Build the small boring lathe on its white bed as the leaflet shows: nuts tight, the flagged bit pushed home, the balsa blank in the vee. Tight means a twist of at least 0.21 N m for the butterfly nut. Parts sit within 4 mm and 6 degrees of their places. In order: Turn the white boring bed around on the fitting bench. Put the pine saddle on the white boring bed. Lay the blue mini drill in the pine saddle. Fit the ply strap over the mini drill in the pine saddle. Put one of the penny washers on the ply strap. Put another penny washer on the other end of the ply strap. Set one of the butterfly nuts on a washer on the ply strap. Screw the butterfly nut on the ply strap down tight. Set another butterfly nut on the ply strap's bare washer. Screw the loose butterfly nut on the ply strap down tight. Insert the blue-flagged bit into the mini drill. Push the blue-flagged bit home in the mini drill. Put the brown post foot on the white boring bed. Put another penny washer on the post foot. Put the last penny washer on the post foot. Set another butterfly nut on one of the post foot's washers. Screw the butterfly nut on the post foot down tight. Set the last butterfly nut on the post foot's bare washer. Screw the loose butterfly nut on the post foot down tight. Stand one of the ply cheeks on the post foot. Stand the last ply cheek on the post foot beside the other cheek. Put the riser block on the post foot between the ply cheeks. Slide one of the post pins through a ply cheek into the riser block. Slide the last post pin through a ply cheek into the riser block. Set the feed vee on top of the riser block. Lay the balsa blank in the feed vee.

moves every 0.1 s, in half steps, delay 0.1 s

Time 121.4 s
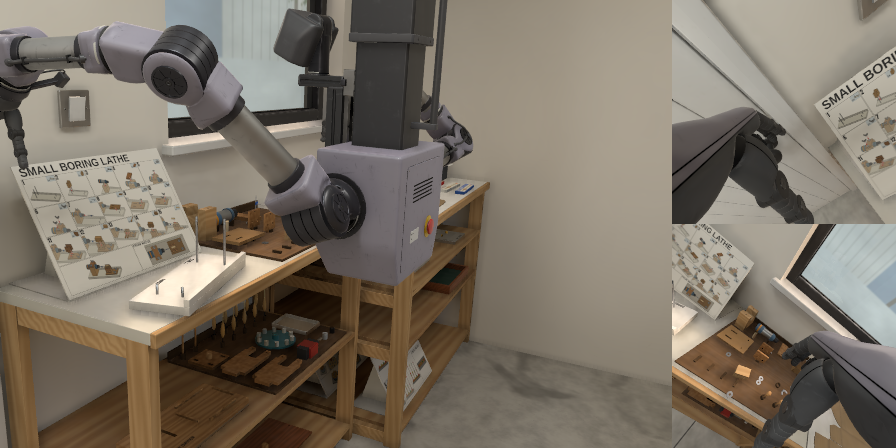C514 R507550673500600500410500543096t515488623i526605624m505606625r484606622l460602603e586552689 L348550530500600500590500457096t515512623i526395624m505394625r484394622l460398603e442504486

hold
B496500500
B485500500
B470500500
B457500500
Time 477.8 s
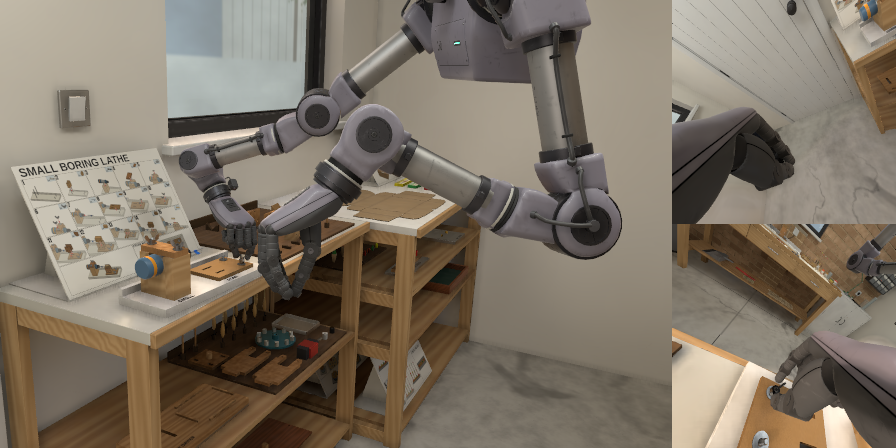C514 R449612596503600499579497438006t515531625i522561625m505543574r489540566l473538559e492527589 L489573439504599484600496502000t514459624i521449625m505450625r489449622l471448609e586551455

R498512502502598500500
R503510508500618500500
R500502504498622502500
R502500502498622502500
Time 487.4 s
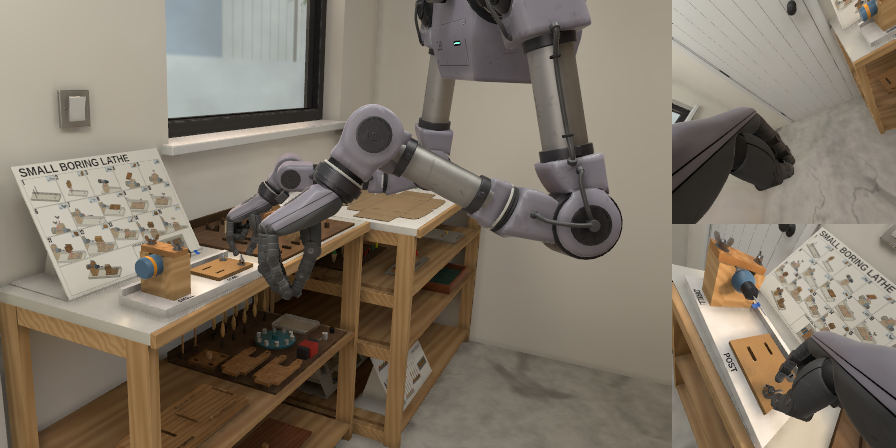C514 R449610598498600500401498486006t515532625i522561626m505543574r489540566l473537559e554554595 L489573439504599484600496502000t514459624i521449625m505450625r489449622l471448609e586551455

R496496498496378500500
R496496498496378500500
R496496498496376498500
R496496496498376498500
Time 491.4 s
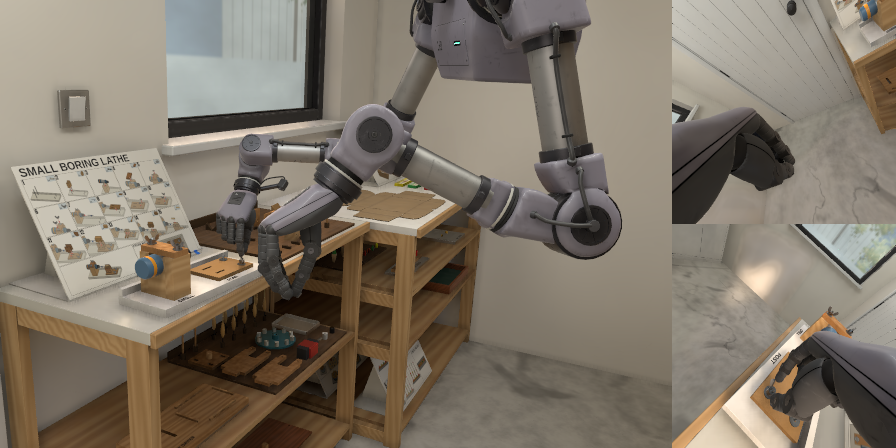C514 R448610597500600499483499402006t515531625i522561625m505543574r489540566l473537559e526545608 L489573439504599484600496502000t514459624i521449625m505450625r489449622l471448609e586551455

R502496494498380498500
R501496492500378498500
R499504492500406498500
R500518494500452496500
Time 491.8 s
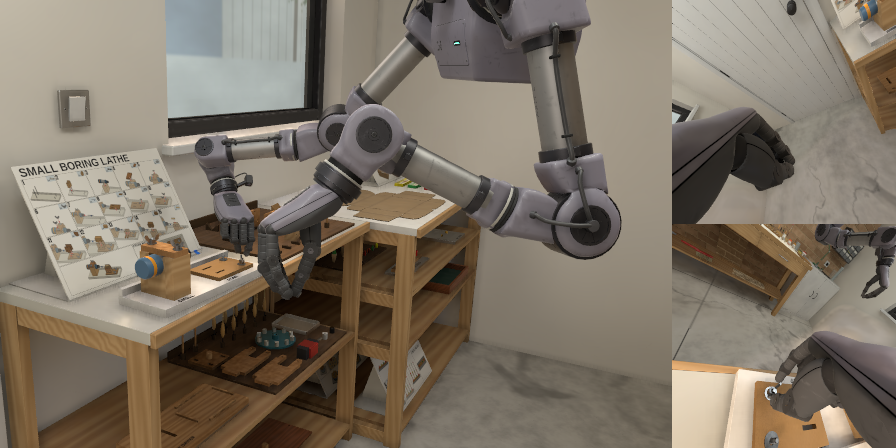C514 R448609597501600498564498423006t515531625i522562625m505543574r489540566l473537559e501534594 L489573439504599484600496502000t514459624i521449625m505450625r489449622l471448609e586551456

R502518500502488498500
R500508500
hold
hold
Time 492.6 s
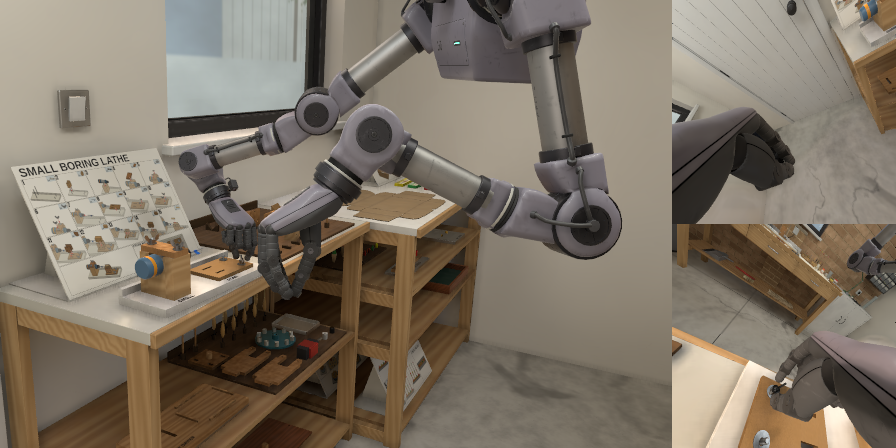C514 R448612596502600499578498438006t515531625i522562625m505543574r489540566l473537559e491526589 L489573439504599484600496502000t514459624i521449625m505450625r489449622l471448609e586551455

R505510508500618500500
R500502504498620500500
R502500504498622502500
R502500504498622502500i500499501
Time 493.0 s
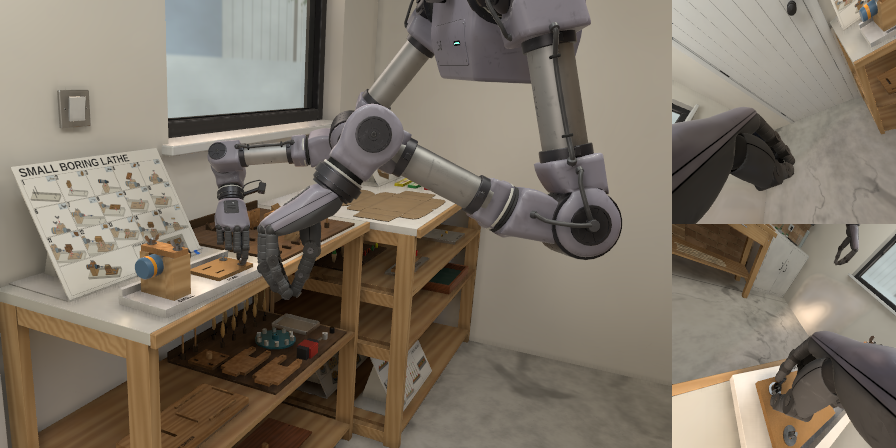C514 R448614597502600499514499401007t515531625i522562625m505543574r489540566l473537559e513541602 L489572439504599484600496502000t514459624i521449625m505450625r489449622l471448609e586551455

R504500502498624502500
R502500502498622502500
R502500500498620504500i500498500
R502500500500622504500i500498499
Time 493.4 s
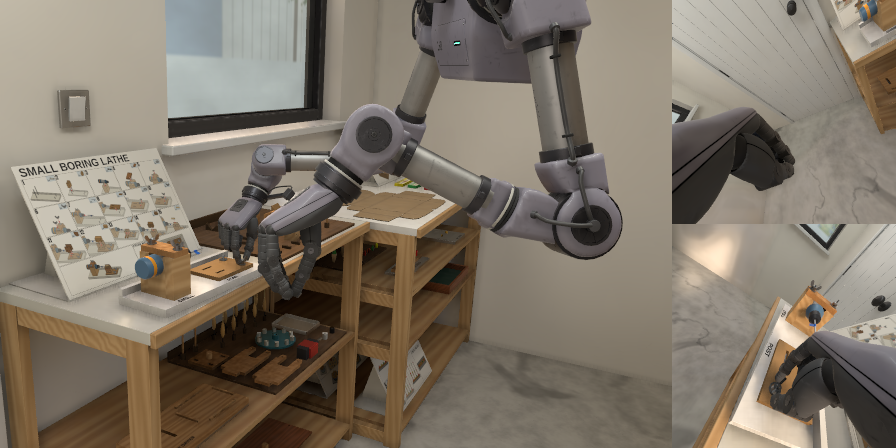C514 R449614597501600498433499426007t515531625i522562626m505543574r489540566l473537559e540549607 L489573439504599484600496502000t514459624i521449625m505450625r489449622l471448609e586551455

R504500502500620504500
R502500502502616502500
R504500500502618502500
R502500498504616502500
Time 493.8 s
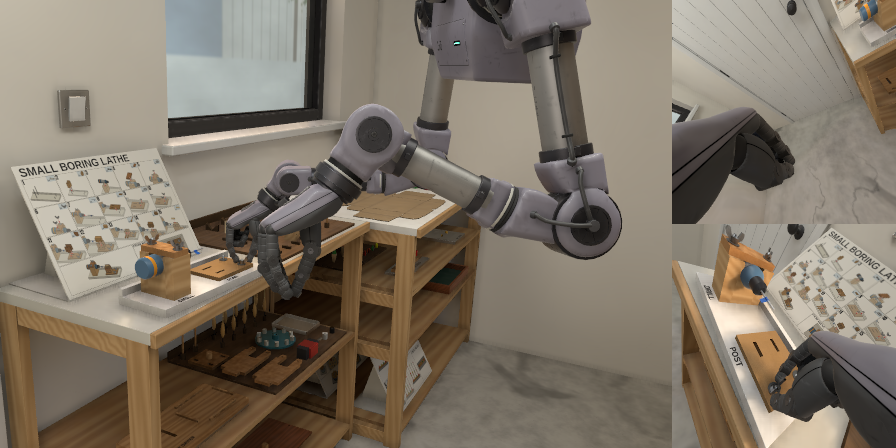C514 R449614598499600498400499502006t515531625i522561626m505543574r489540566l473537559e554554591 L489573439504599484600496502000t514459624i521449625m505450625r489449622l471448609e586551455

R502500498504616500500
R502498498504614500500
R500492500504544502500
R498486502502452500500
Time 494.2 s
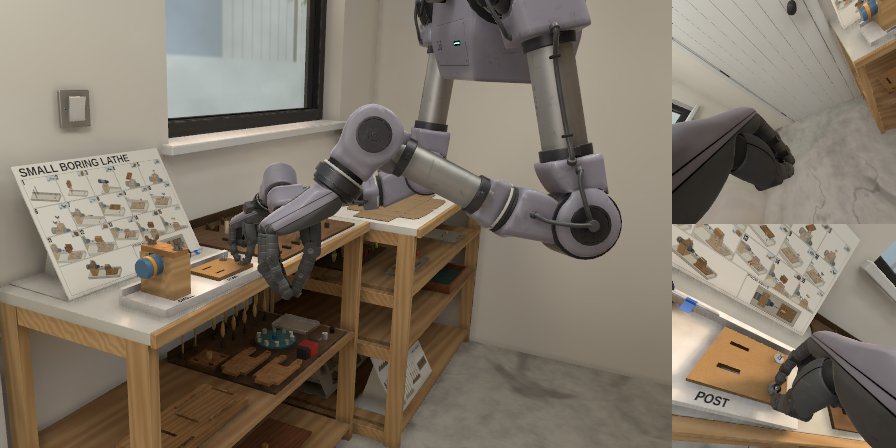C514 R450614597498600500434499575006t515531625i522561625m505543574r489540566l473537559e548554574 L489572439504599484600496502000t514459624i521449625m505450625r489449622l471448609e586551456

R500484506502396500500i500501500
R498480504500380500500
R496482502498378500500
R494486502498378502500
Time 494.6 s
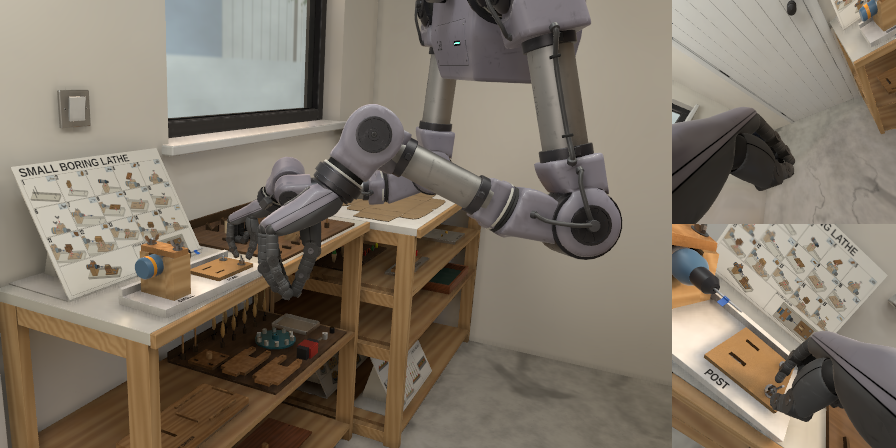C514 R449611597498600501408498539006t515531625i522561625m505543574r489540566l473537559e554555583 L489573439504599484600496502000t514459624i521449625m505450625r489449622l471448609e586551455

R496492500498380502500
R498496498498376500500
R496496498496378498500
R496496498496378498500
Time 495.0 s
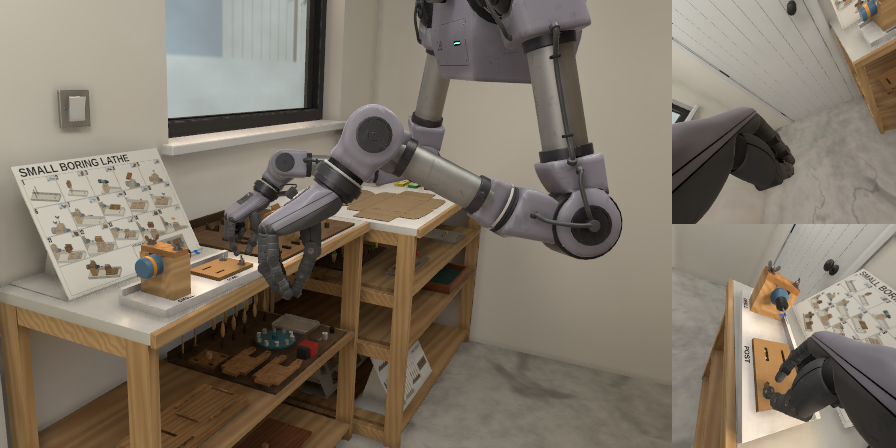C514 R449609598498600500411498455006t515531625i522561625m505543574r489540566l473537559e548551605 L489573439504599484600496502000t514459624i521449625m505450625r489449622l471448609e586551455

R496496498496380498500
R498498496498380498500
R498496494498378498500
R500498494498380498500
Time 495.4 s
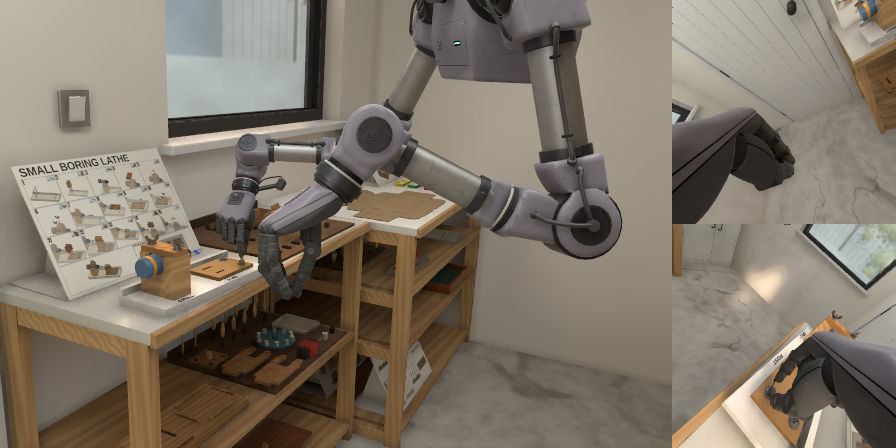C514 R448609597500600498489498401006t515531625i522561625m505543574r489540566l473537559e525544607 L489573439504599484600496502000t514459624i521449625m505450625r489449622l471448609e586551456

R500496494500380498500
R502496494500380496500
R502506494502414496500
R502520498502464496500
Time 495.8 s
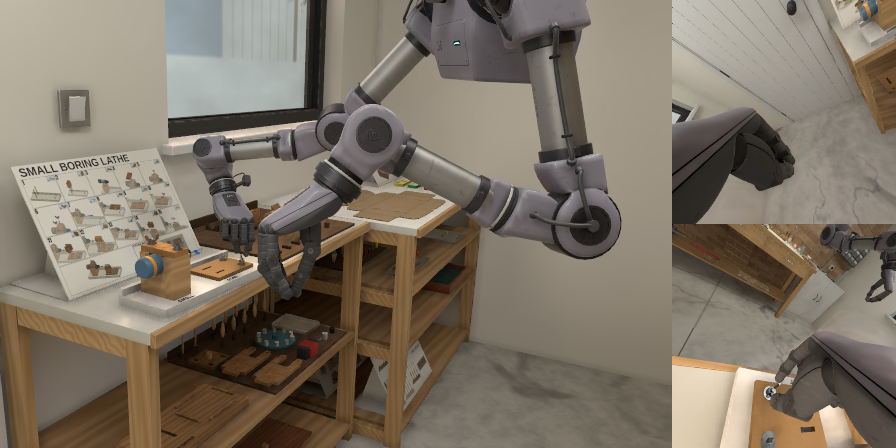C514 R448609596501600498567498426006t515531625i522562625m505543574r489540566l473537559e499533593 L489572439504599484600496502000t514459624i521449625m505450625r489449622l471448609e586551456

R504524502502528498500
R498516502502580500500
R502512506502606500500
R502504504500616500500
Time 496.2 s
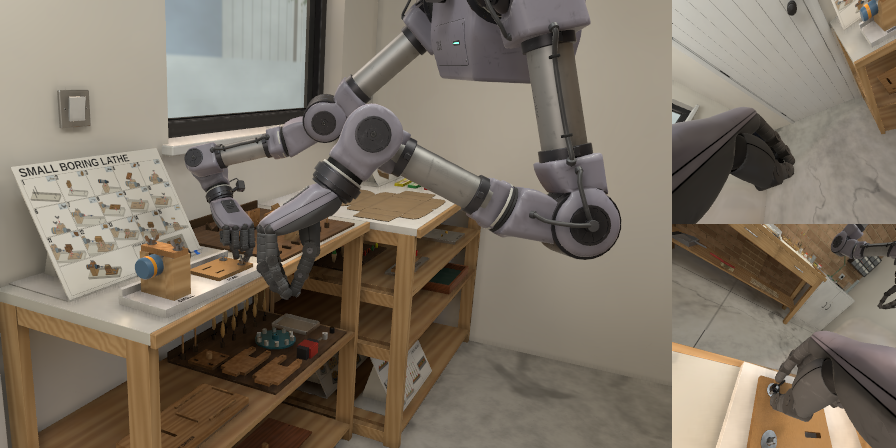C514 R448613596502600499560498420006t515531625i522562625m505543574r489540566l473537559e498532594 L489572439504599484600496502000t514459624i521449625m505450625r489449622l471448609e586551455

R502500502498614500500
R502500502496612500500i500499500
R502500502498616502500
R502498502498614502500i500498500
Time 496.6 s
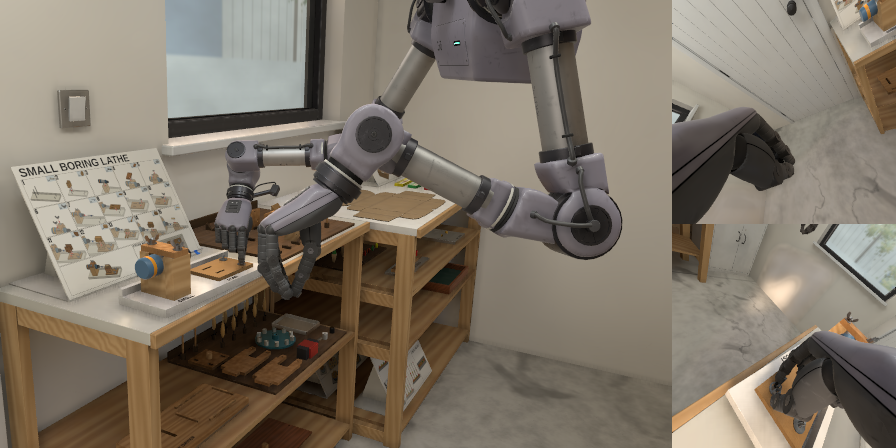C514 R448614597501600499492499400007t515531625i522562626m505543574r489540566l473537559e524545606 L489572439504599484600496502000t514459624i521449625m505450625r489449622l471448609e586551455

R504498500498616502500
R502498500500616502500
R502500500500616504500
R502500500500614504500
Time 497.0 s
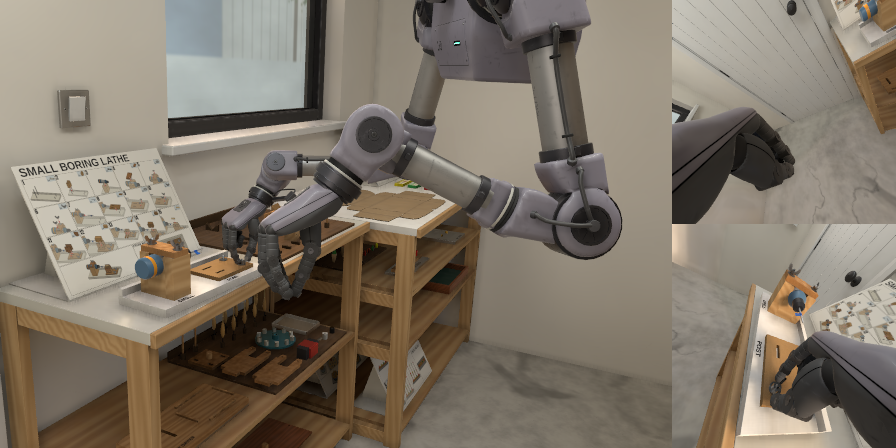C514 R449614597500600498415499447006t515531625i522562626m505543574r489540566l473537559e547551604 L489573439504599484600496502000t514459624i521449625m505450625r489449622l471448609e586551455

R504498500502616502500
R504498500502612502500
R502498498504580502500
R500498500504536502500
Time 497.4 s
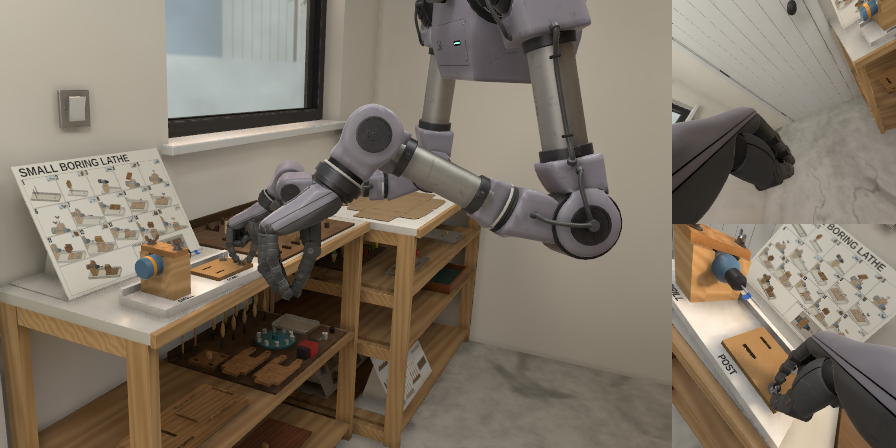C514 R449614597498600499403498525006t515531625i522561626m505543574r489540566l473537559e554555585 L489572439504599484600496502000t514459624i521449625m505450625r489449622l471448609e586551455

hold
hold
Rt500502500i500499500
R500498500500510500500t500503500
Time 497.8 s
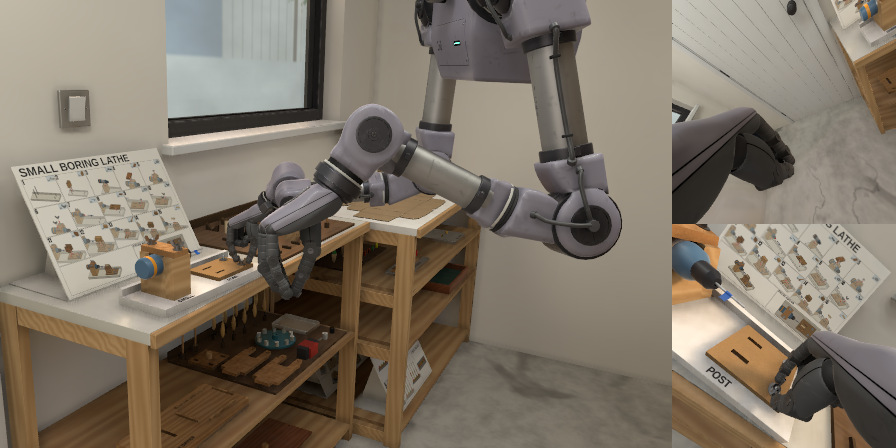C514 R449614597497600500408497539006t515531625i522561626m505543574r489540566l473537559e553555581 L489572439504599484600496502000t514459624i521449625m505450625r489449622l471448609e586551455

R500498500500524500500
R500498500500532500500t501503499
R500498500500534500500i500499499
R500498500500534500500
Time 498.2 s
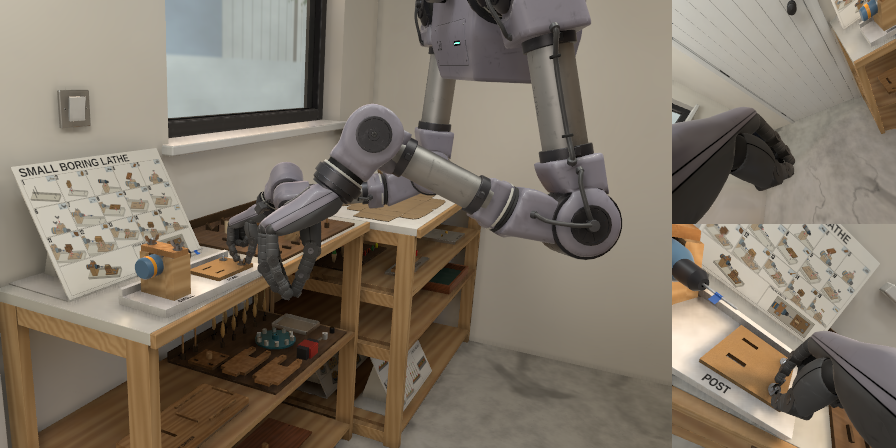C514 R449614597497600501414497552005t514532625i522560626m505543574r489540566l473537559e552555578 L489572439504599484600496502000t514459624i521449625m505450625r489449622l471448609e586551455

R500498500500534500500
R500498500500534500500i500498500
R500498500502534500500t502504499i500498499
R500498500502534500500t502507498i500494498m500500498r500500498l500500499
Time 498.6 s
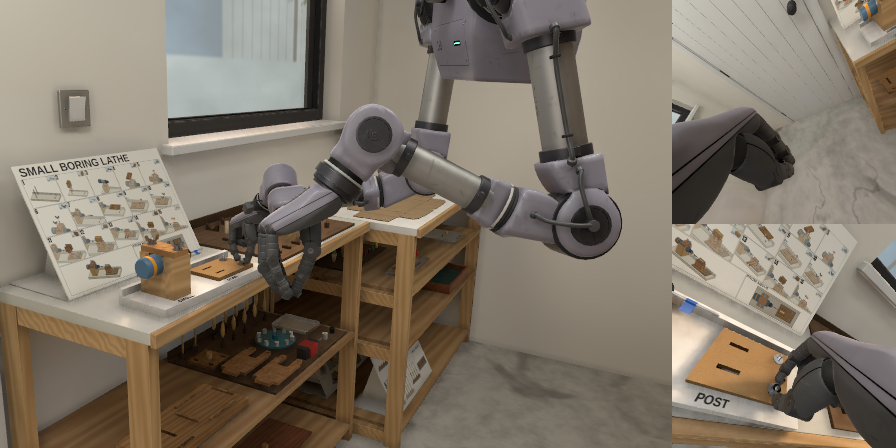C514 R450614597497600501429498571005t514532624i522561625m505543574r489540566l473537559e549554574 L489572439504599484600496502000t514459624i521449625m505450625r489449622l471448609e586551455

R500498500500532500500m500500497r500500497l500500497
R500498500500522500500t502508498i500493498m500500497
R500498500500510500500t502510497i499491497m500500497r500500497
Rt502511497i499490497m500500497r500500497l500500498
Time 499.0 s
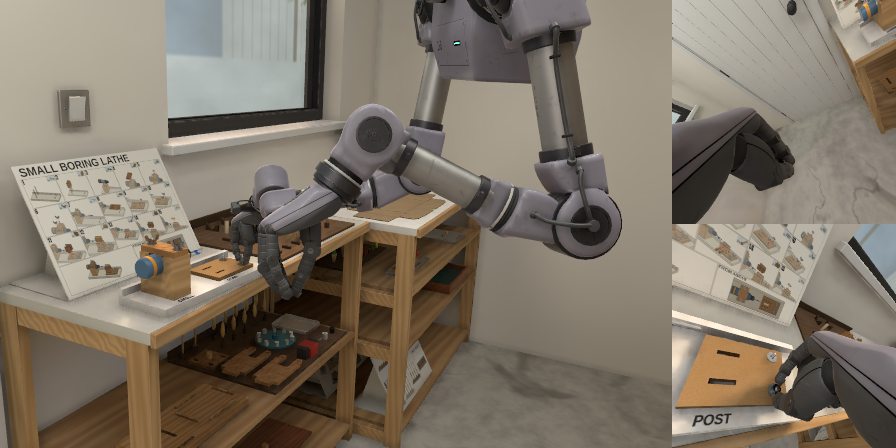C514 R450614597497600502446497584002t513534624i522559625m505543572r489540564l473538557e545554571 L489572439504599484600496502000t514459624i521449625m505450625r489449622l471448609e586551455

Rt502508498i499491497m500500497l500500498
Rt503505499i500494498m500500497r500500497l500500498
Rt503503499i500495498m500500497l500501498
Rt503502500i500497499m500500497r500501498
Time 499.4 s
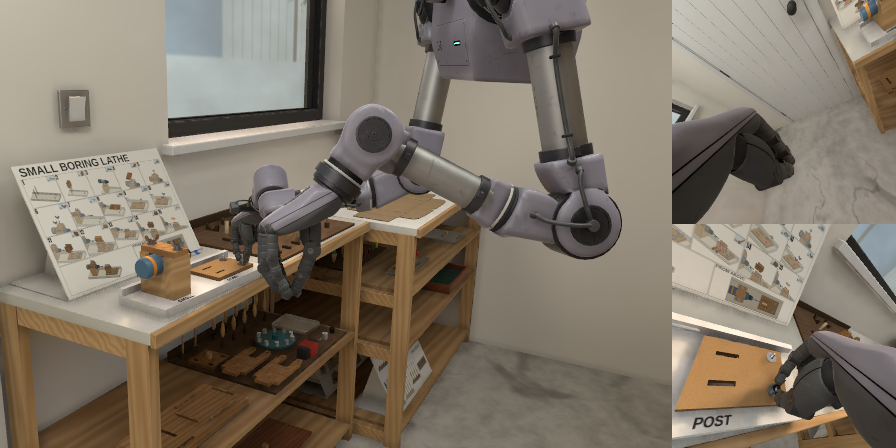C514 R449614597497600502447497585000t513537623i521558625m505543568r489540560l473537555e545554571 L489572439504599484600496502000t514459624i521449625m505450625r489449622l471448609e586551455

Rt503501500i500498499m500501499l500501499
R500498502t502500501i500498500m500500501r500501501l500501501
Rt502500500i500499500m500500503r500500502l500500502
Rt502499500m500500503r500500503
Rm500500503r500499503l500499502
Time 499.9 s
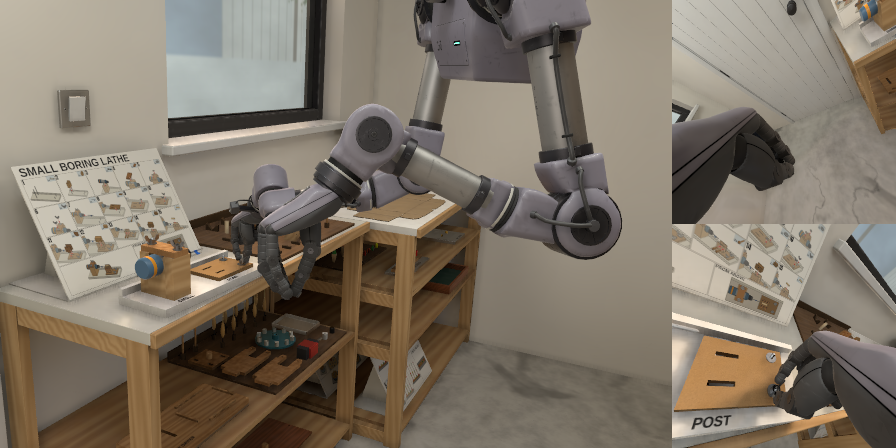C514 R449613597498600502447497585001t513535624i522559625m505544567r488541559l473539554e545554571 L489572439504599484600496502000t514459624i521449625m505450625r489449622l471448609e586551455

R502500500500506500500m500500503l500499502
R502500500500520500500r500499502
R500498498500532498500m500500502r500500502l500500502
R500498498502538498500i500499500
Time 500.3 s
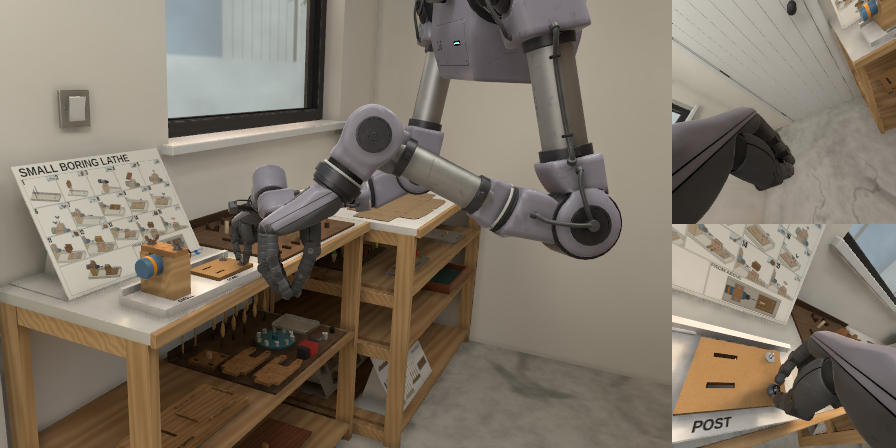C514 R450614597497600502452497588002t513535624i522559626m505544571r489540563l473538557e544554571 L489572439504599484600496502000t514459624i521449625m505450625r489449622l471448609e586551455

R500500500502538500500t502499501m500500501
R500500500500540500500m500500501
R500498500500540500500
R502498498500538500500r500500501
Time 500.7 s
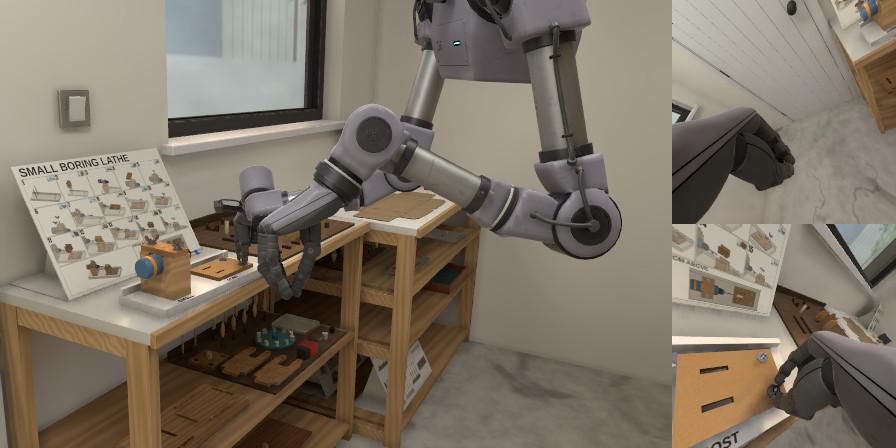C514 R449613597498600502478497598002t513534624i521559626m505544572r489540564l473538558e537552569 L489572439504599484600496502000t514459624i521449625m505450625r489449622l471448609e586551455

R502500498500538498500t503500500
R500500498500538498500
R500500498500538498500
R500500498500540500500
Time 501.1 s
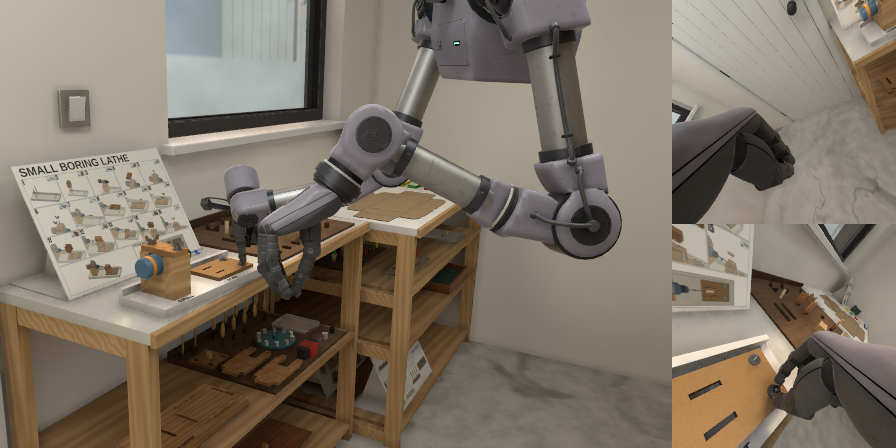C514 R450613597499600503505497600002t512534624i522559626m505544573r489540565l473538558e529550567 L489572439504599484600496502000t514459624i521449625m505450625r489449622l471448609e586551455

R500498498500534500500i500500499
hold
hold
hold
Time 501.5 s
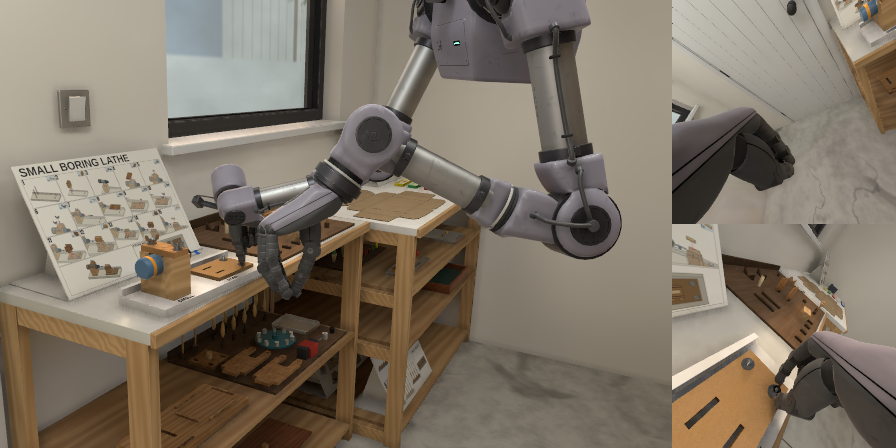C514 R449613596500600503527498596002t511534624i522560625m505544573r489540565l473538558e522547567 L489573439504599484600496502000t514459624i521449625m505450625r489449622l471448609e586551455

Rt504500500i500498500
R500498500500508500500t504501500i500497500r500500499
R500500500500522500500m500500499l500500499
R500500500500532500500i500498499
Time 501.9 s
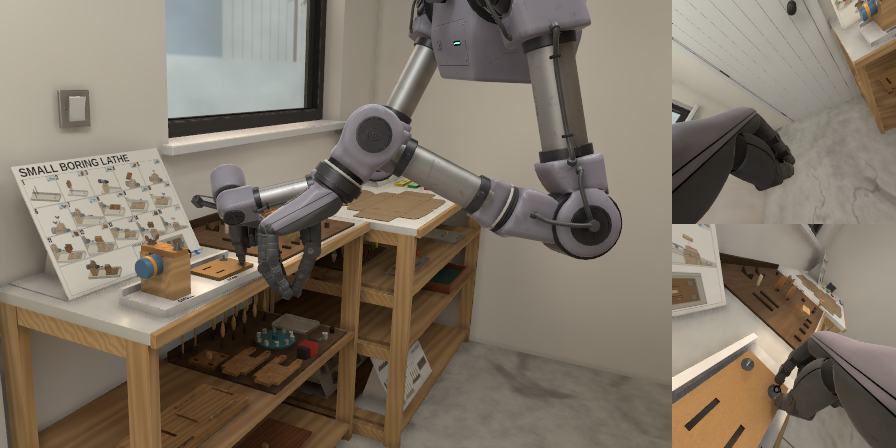C514 R450613596500600503530498595002t510535624i522559626m505544573r489540565l473538558e522547567 L489573439504599484600496502000t514459624i521449625m505450625r489449622l471448609e586551455

R498498500500538498500t505500500r500500499
R500498500500534498500i500499499
R500498500500520500500l500500501
Ri500499500r500500501
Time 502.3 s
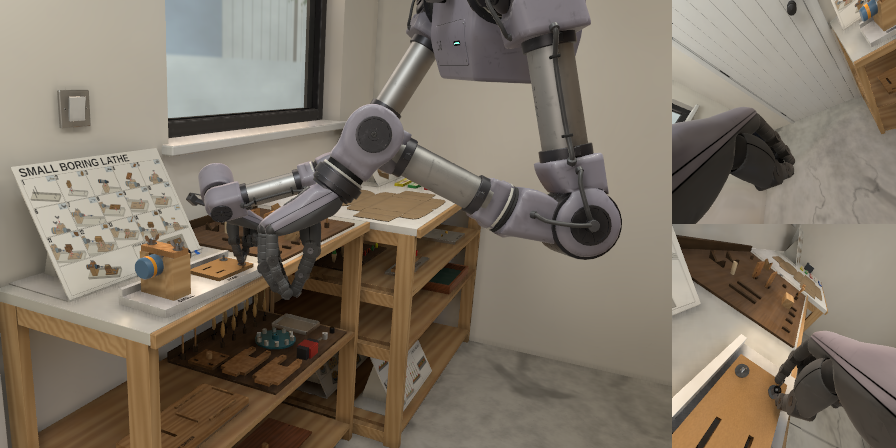C514 R449614596501600502551498586002t509534623i522559625m505544572r489540564l473538557e515544568 L489573439504599484600496502000t514459624i521449625m505450625r489449622l471448609e586551455

Rt506502500i500497500r500500501
Rt506504500i500496499m500500498r500500499l500500499
Rt506503500i500497499r500500497l500500498
Rt506502500i500498499r500500498
Rt506501500i500499500
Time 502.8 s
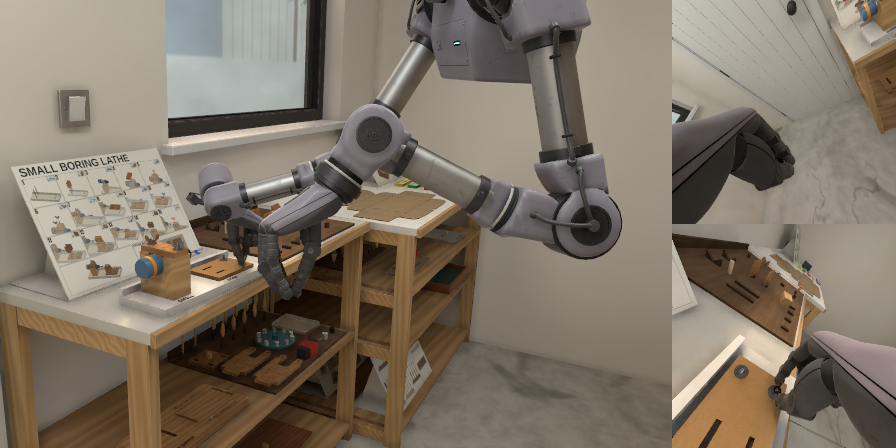C514 R449614596500600502552498586002t509535624i521559625m505544570r489540562l473538557e514544568 L489573439504599484600496502000t514459624i521449625m505450625r489449622l471448609e586551455

Rt506500500m500500501r500500501
R498498498500514500500i500499500l500500501
R498500498500530500500m500500502r500500501
R498498498500528500500r500500501
Ri500500499r500500501l500500501
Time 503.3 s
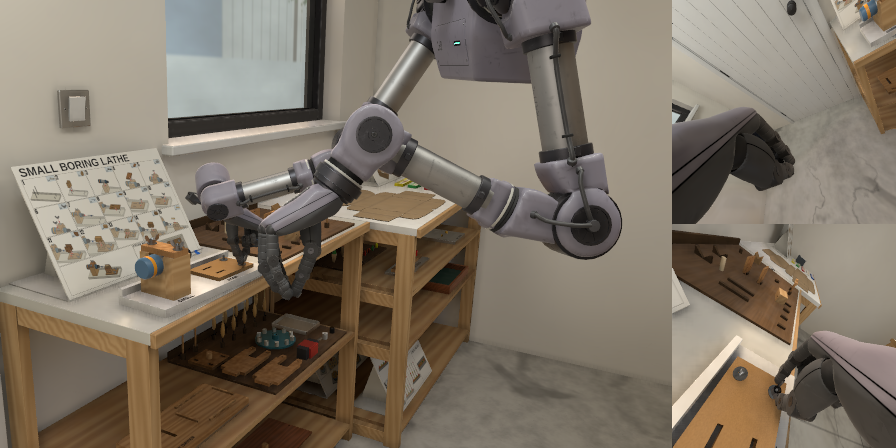C514 R449614596501600503560498580002t509535623i521559626m505544571r489540563l473538557e511542569 L489573439504599484600496502000t514459624i521449625m505450625r489449622l471448609e586551455

Rm500500501r500500501
Rr500500501l500500501
Rt506501501i500498500
Rt506505500i499494499m500500499r500500499l500500499
Rt506506499i499493498m500500497r500500497l500500498
